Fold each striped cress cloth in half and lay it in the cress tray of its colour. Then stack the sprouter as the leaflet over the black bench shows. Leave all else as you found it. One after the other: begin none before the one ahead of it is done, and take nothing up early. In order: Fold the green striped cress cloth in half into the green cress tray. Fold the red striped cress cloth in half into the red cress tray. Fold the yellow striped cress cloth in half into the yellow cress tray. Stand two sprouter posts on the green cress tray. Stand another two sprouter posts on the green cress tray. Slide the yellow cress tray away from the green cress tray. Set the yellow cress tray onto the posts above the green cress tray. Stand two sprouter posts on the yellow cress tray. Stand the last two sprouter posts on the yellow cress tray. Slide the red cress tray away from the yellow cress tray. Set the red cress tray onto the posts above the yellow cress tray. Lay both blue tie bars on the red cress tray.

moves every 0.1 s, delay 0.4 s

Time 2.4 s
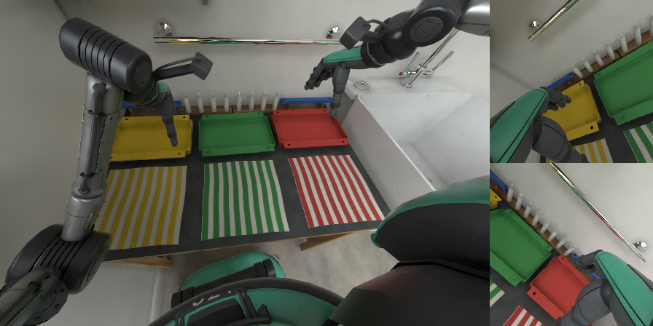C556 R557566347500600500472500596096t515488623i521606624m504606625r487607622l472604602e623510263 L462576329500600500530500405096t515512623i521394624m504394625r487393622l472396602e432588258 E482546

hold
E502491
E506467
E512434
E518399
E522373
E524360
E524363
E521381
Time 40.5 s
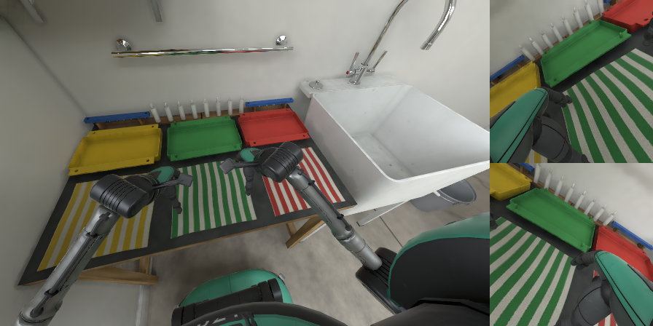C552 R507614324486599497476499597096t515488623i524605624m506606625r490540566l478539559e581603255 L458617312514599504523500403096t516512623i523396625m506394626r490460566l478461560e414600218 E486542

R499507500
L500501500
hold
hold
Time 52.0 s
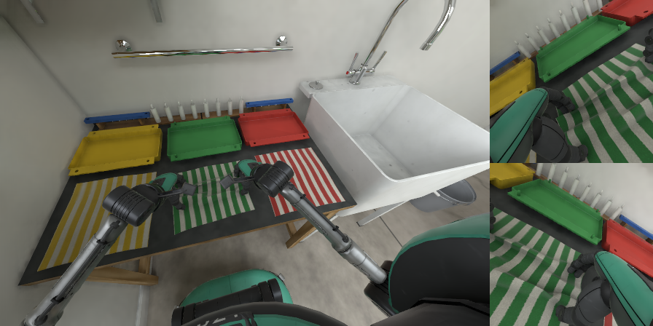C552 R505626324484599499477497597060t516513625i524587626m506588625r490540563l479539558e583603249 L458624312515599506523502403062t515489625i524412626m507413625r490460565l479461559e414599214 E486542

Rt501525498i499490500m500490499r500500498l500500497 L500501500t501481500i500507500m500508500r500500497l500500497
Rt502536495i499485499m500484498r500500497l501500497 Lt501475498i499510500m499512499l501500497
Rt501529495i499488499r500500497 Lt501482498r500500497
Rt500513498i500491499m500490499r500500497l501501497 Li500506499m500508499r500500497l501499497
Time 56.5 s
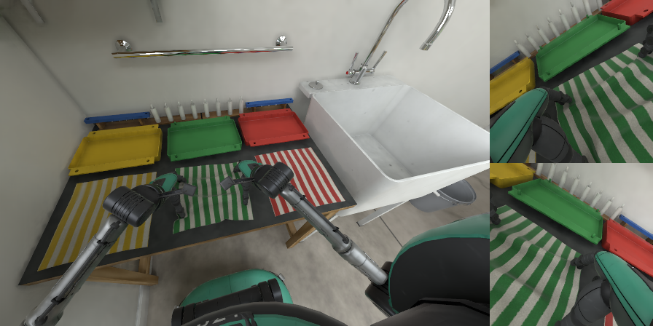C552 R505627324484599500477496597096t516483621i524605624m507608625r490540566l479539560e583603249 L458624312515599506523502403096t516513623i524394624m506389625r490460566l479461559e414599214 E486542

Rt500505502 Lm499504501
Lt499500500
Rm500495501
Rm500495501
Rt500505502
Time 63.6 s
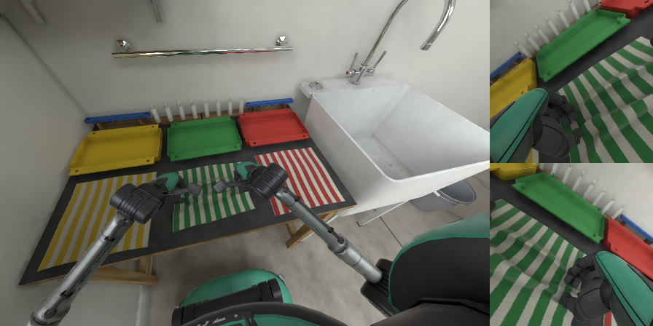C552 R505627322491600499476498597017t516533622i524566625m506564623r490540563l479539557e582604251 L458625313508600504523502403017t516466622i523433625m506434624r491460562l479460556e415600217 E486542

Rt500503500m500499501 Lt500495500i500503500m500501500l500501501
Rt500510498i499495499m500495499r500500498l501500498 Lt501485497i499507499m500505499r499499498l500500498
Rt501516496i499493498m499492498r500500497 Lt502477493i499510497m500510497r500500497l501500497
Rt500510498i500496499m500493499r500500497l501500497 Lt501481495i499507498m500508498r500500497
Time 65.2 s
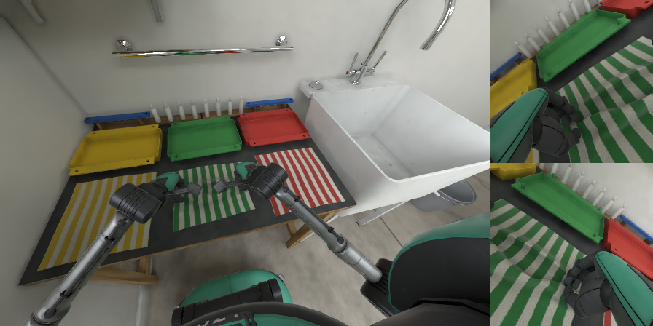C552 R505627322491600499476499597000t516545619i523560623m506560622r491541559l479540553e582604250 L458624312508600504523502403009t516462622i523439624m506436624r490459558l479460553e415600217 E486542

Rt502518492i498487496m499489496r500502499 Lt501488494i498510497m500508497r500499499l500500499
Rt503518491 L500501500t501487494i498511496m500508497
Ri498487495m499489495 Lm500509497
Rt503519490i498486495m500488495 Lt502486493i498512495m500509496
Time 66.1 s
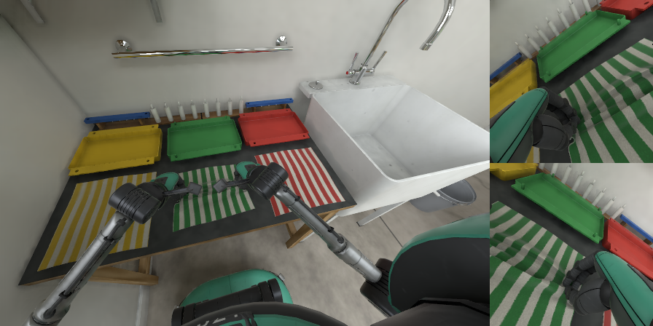C552 R505627322491600499477499597000t516547620i524557624m506556624r490543556l478542551e581604251 L458624312508600504523502403000t517449618i523444624m506446622r490457556l478458551e415600217 E486542

hold
Rm498487494 Lt502484492i498514494m500509496
R500499500t502522489i497486494 L500500500
R500497500 L500497500
R500494500 L500494501t502483491i496514494m500509495
R500492501t503523488i498485494m497487493 L499491501
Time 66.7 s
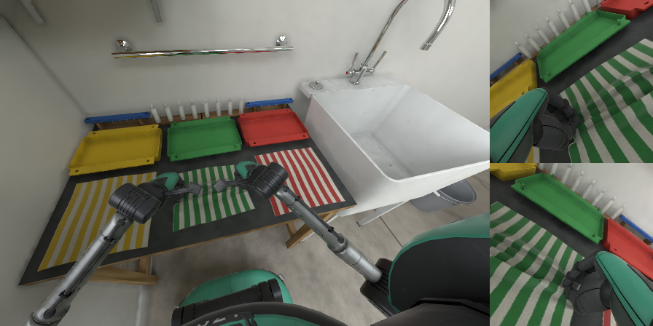C552 R505626322491600499477499597000t516547621i523557625m508556624r490543556l478542551e581604251 L458624312508600504523502403000t517449619i524445625m505448622r490457556l478458551e415600217 E486542

R500490501 L500490500m500508496
R500489500t502520489m499486493 L500490500
R500489500m501492496 L500489500
R500489501 L499489500t502483490
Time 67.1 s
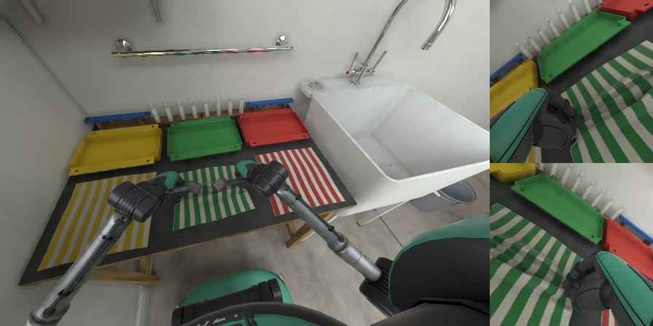C552 R505625322491600499477499597000t517549621i522554624m508556625r490543556l478542551e581604251 L458622312508600503523501403000t517448619i524445625m506449622r490457556l478458551e415600217 E486542

R500490501i495486494 L500489500m499507496
R500490501 L500491500
R500492501 L500492500
R500493501 L500493500
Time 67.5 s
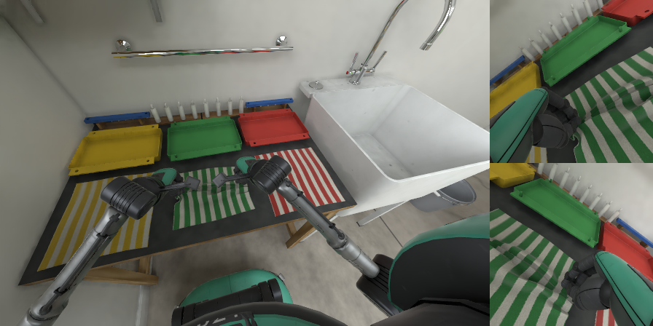C552 R505621322491600499477499597000t517554619i525555625m506545619r490543556l478542551e580604253 L458618312508600503523501403000t517448620i524445625m506450622r490457556l478458551e415600219 E486542

R500496500t501514492i497486494m500499500r500500499l500501499
Rt500506497i498491497m499503503r500501498l500501498 L500498500
Rt498498500i499495499m499506505r500501498
Rt498489503i500500501m500510507r500501498l500501498
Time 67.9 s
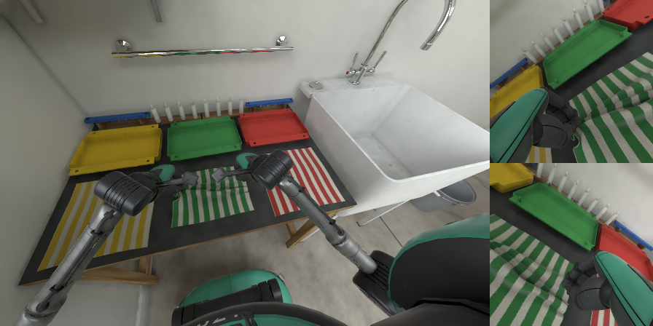C552 R505617323491600499476499597000t517554619i524556625m506544619r490543556l478542551e579604254 L457615312508600503523501403000t517448620i524445625m506450621r490457556l478458551e415600221 E486542

Rt498489503m500510506r500499501l500499501
Rt497489502i500501500m500510504l501499502
R500502499t497485503i501506501m500513503r500499503l501499503
R500504498t498480502i500513500m500516501r500498506l500499506
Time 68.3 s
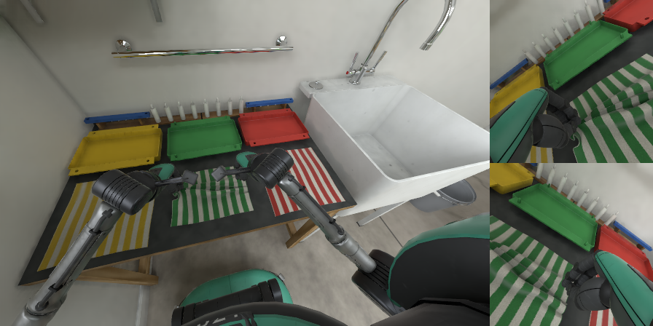C552 R505616323491600499477499597000t517552619i524556626m505545620r490544554l478543549e579604255 L457614312508600503523501403000t517448620i524445625m506450621r490457556l478458551e415600221 E486542

R500505497t500481502i500514500m500515501r500498509l501497509
R499505497i499509499m501509500
R499506497m501504500r500499504l501499503
R500506497499500500500t500499500r500500502l500500501
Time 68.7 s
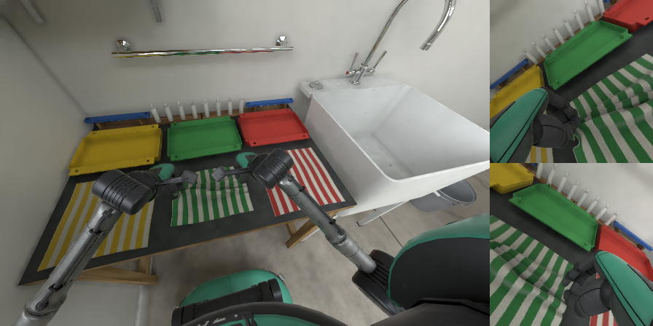C552 R505617323491600499476499597006t514538622i525560627m505558625r490543556l478542551e579604255 L457614312508600503523501403000t517448620i524445625m506450621r490457556l478458551e415600221 E486542

R500505497
R500503498i500499500
R500502499t501501501
R500501500
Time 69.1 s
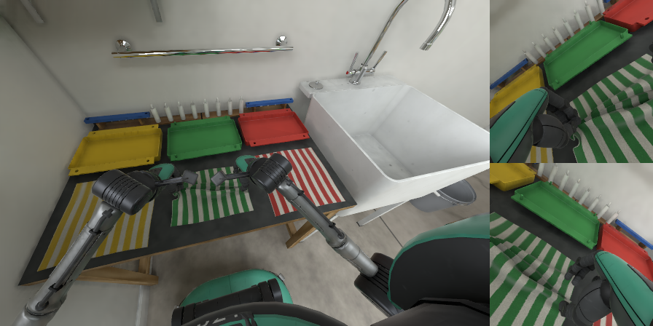C552 R505619322491600499477499597034t514522624i524571626m506570626r490540565l479539559e580604253 L457614312508600503523501403000t517448620i524445625m506450621r490457556l478458551e415600221 E486542

R500502500
hold
R500502500
R500502500
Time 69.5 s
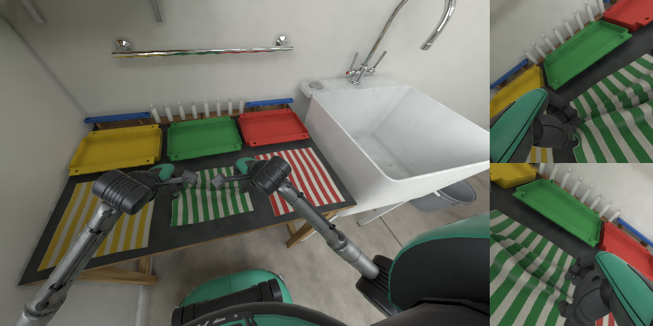C552 R505621321491600498477500597033t515523624i524571626m506571626r490541566l479539560e580604252 L457614312508600503523501403000t517448620i524445625m506450621r490457556l478458551e415600221 E486542

R500504500
R500505500
R500507499
R500508499
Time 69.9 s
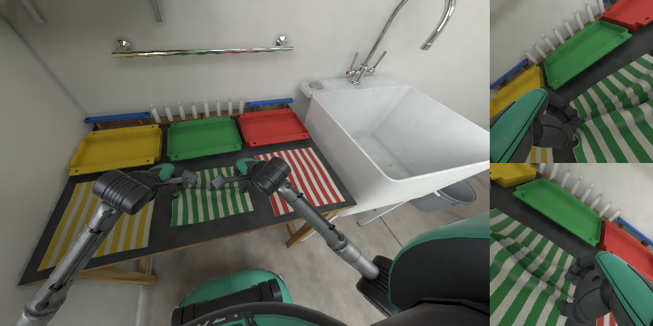C552 R505621321491600498477500597032t515523625i524570626m506571626r490541566l479539560e580604252 L457614312508600503523501403000t517448620i524445625m506450621r490457556l478458551e415600221 E486542

R500509500
R499508501
R500507500
R500505500
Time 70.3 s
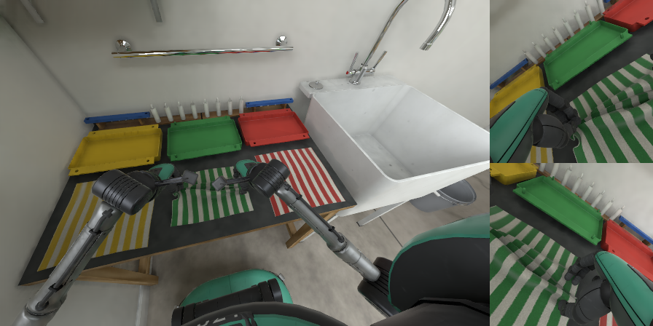C552 R505624321491600498476500597032t515523625i524570626m506571626r490541566l479539560e581604251 L457614312508600503523501403000t517448620i524445625m506450621r490457556l478458551e415600221 E486542

R500504499
hold
hold
Rt500505500i500493500m500496501
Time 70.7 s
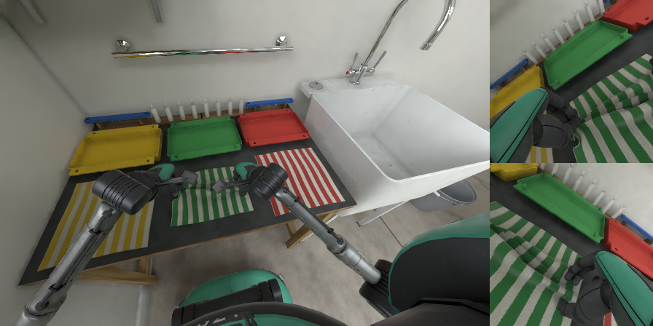C552 R505626321491600499476499597032t515523625i524570626m506570625r490541566l479539560e581604250 L457614312508600503523501403000t517448620i524445625m506450621r490457556l478458551e415600221 E486542

hold
Rt500506500i500493499m500495500
Rt500506500i500493500m500501500
Rt500506500i500494500
Ri500494500
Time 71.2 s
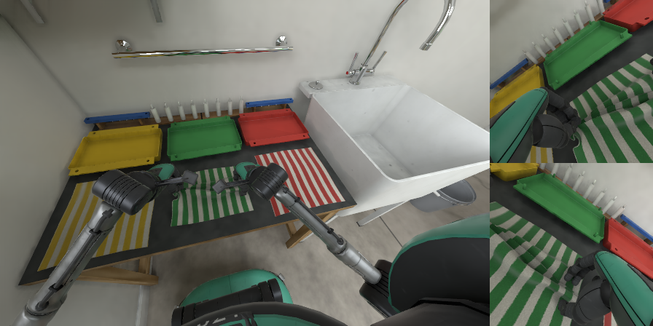C552 R505626321491600499477499597029t515524625i524567626m506570625r490541566l479539560e581604250 L457614312508600503523501403000t517448620i524445625m506450621r490457556l478458551e415600221 E486542

Rt500507499i500493499
Rt500503499i500494500
Ri500494500
Ri499494499
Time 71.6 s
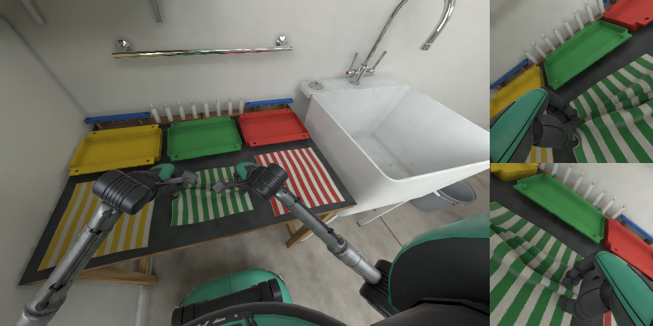C552 R505626321491600499476499597021t515529625i524559626m506570625r490541566l479539560e581604250 L457614312508600503523501403000t517448620i524445625m506450621r490457556l478458551e415600221 E486542

Rt500504499i499497499
Rt500509498i499498499m500497499l500500499
Rt501513497i499497499m500495499r500500497l501500497
Rt501514496i499496498
